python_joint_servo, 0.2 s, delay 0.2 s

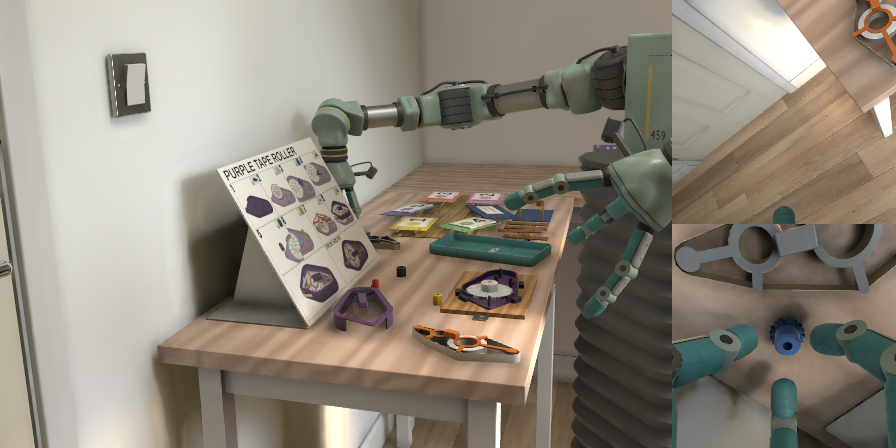R joints 68 62 -66 60 -135 107 78, 505 -573 40, 0 0 -100, 43 90 0, 37, tips 0 -27 146, 23 13 146, -23 13 146. L joints 31 58 -9 121 -126 89 -126, 505 279 203, 57 -52 -64, -72 -69 -8, 142, tips 0 82 147, 71 -41 147, -71 -41 147. Torso joints 332. Base. Camera 1013 1015 441, -30 -93 -23, -95 31 -4
right.servo_j([1.180, 1.077, -1.153, 1.046, -2.357, 1.868, 1.359])
right.gripper.move(0.037)
right.move_thumb(0.000, -0.027, 0.146)
right.move_index(0.023, 0.013, 0.146)
right.move_middle(-0.023, 0.013, 0.146)
left.servo_j([0.542, 1.007, -0.156, 2.115, -2.206, 1.557, -2.198])
left.gripper.move(0.142)
left.move_thumb(0.000, 0.082, 0.147)
left.move_index(0.071, -0.041, 0.147)
left.move_middle(-0.071, -0.041, 0.147)
torso.move(0.332)
base.move(0.000, 0.000, 0.000)

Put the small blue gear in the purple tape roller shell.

right.servo_j([1.180, 1.080, -1.152, 1.056, -2.357, 1.871, 1.365])
right.gripper.move(0.038)
right.move_thumb(0.000, -0.026, 0.146)
right.move_middle(-0.023, 0.013, 0.147)
